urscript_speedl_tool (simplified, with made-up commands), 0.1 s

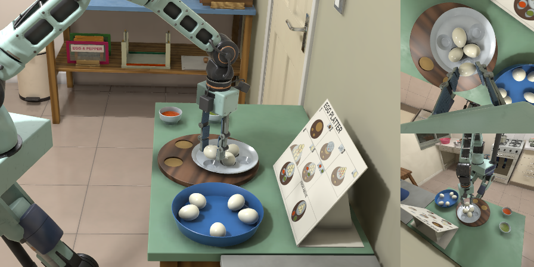R 67 740 1292, -2 100 2, 72 3 -70, 48. Camera 819, 2 48 88, 100 -5 0

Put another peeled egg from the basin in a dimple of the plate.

speedl(in_tool([0.001, 0.000, 0.052, 0.00, 0.00, 0.00]), a=5)
rq_move(168)
